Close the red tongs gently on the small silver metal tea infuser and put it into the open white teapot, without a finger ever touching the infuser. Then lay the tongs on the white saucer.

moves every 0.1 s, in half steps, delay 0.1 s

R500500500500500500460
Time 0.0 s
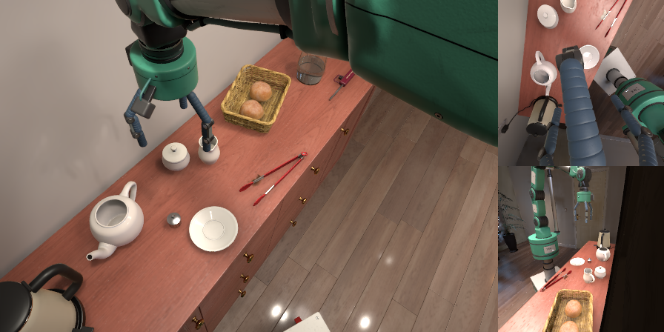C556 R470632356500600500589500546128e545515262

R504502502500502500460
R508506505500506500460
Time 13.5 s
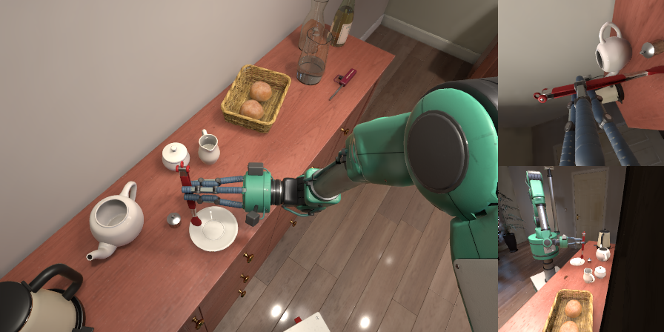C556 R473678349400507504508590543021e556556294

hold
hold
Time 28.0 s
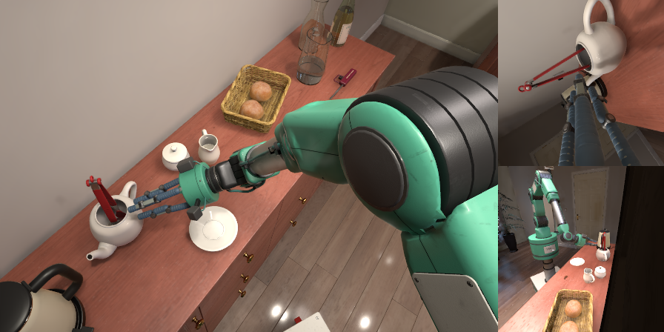C556 R440690342408535480523586546030e539555292

R464504504492500536500
R471504502493500530500
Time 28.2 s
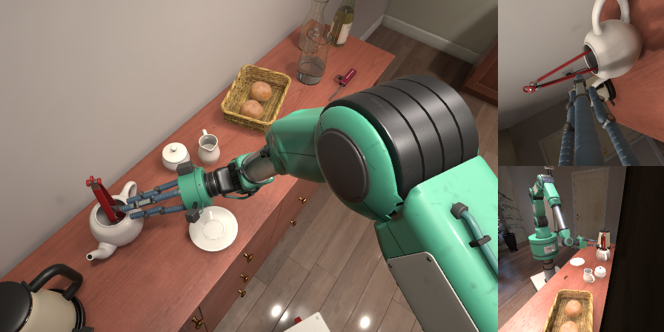C556 R436690342405522479511589544030e536563297

R479502501496500524500
R486502500498500515500
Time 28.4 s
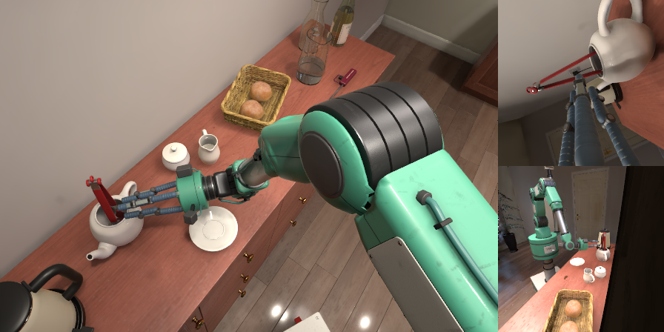C556 R433691343403510479501591541030e532571303

hold
R497500499
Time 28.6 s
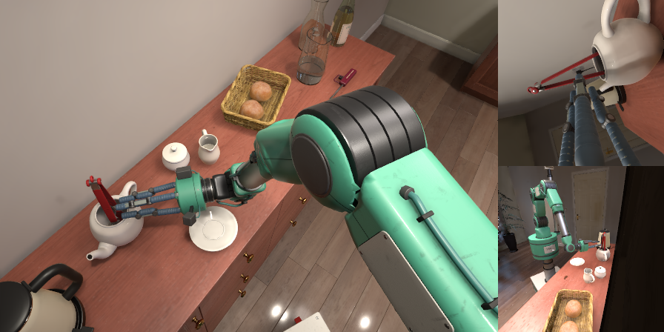C556 R432691343403507479498591541030e532573304

hold
hold
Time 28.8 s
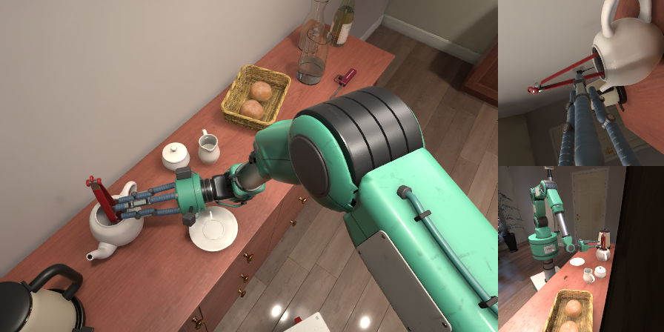C556 R432691343403507479498591541030e531573304

R494500499
R489500498
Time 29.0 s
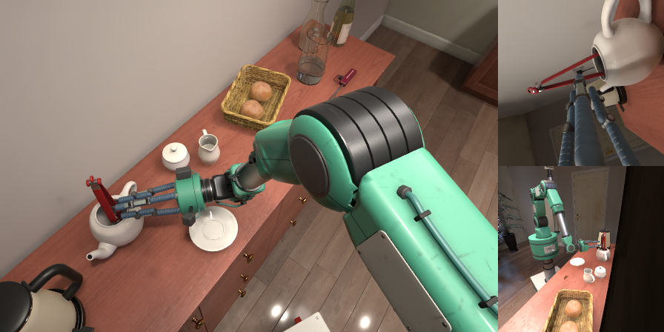C556 R432691343403507479498591541030e531573304

R481502496
R472502494
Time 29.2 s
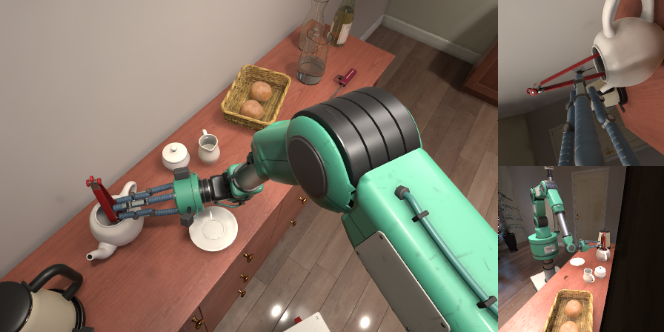C556 R430691342403507479498591541030e531573304

R468500494
R470500493
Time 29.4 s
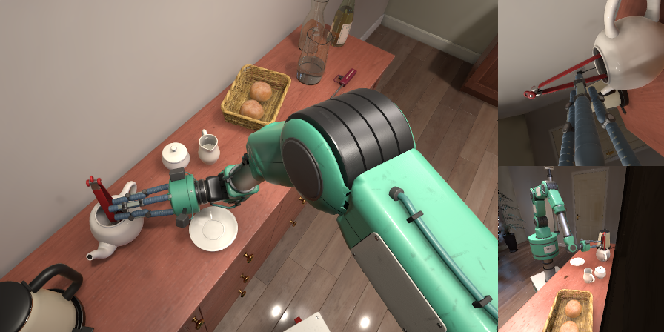C556 R427692342403507479498591541030e529574304

R478500495
R485500495
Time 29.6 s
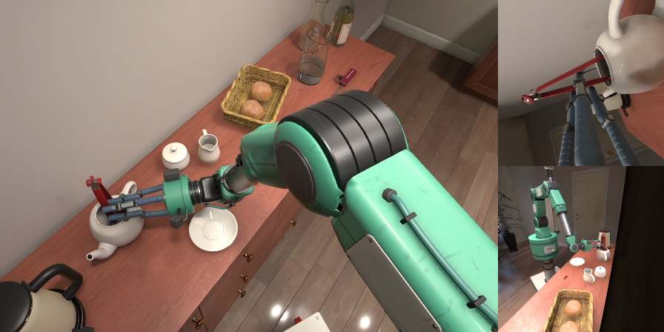C556 R424692341403507479498591541030e527574303

R492500498
hold
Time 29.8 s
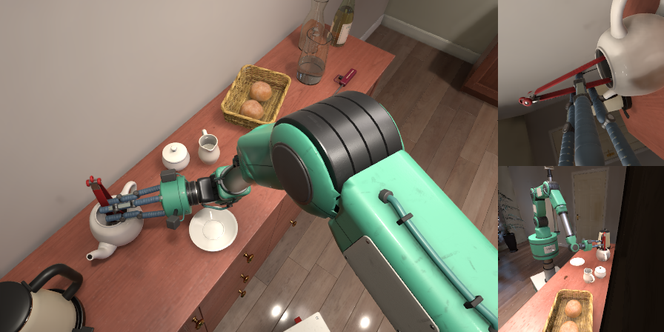C556 R422692341403507479498591541030e526574303

R500500500
R502500499500500500477
hold
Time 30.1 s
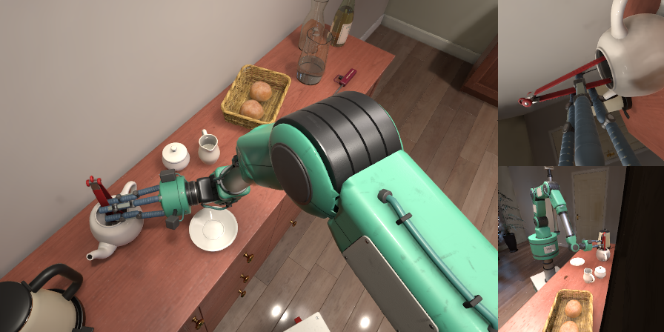C556 R422692341403507479498591541030e526574303

hold
hold
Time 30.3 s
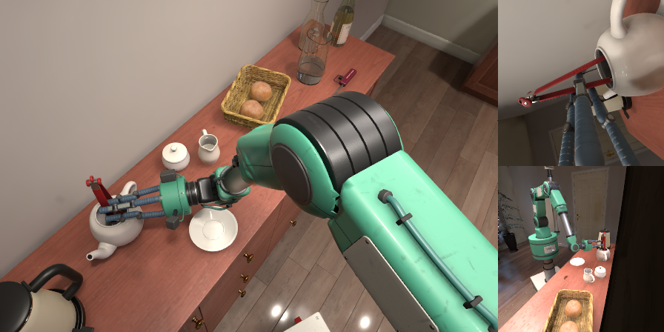C556 R422692341403507479498591541026e526574303

hold
hold
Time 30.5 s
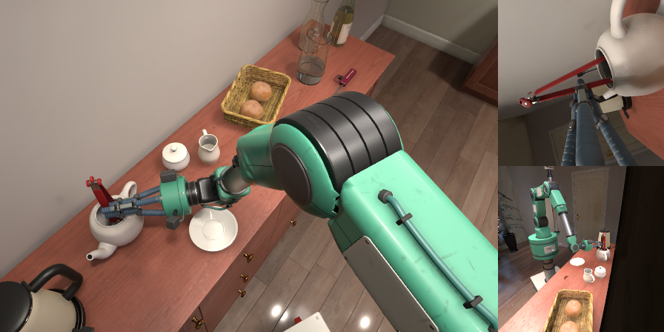C556 R422692341403507479498591541009e526574303

R500498500500500500497
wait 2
R499494498
R499486498
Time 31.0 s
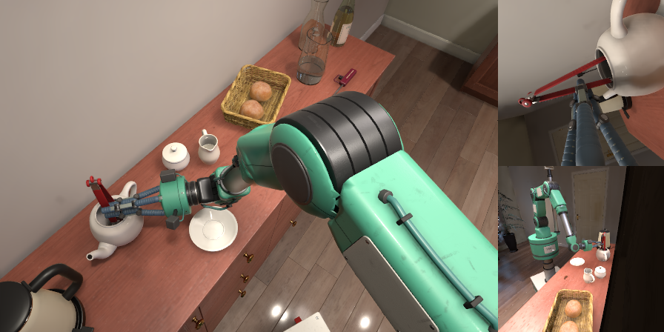C556 R422692341403507479498591541009e526574303

R500472500
R498462501
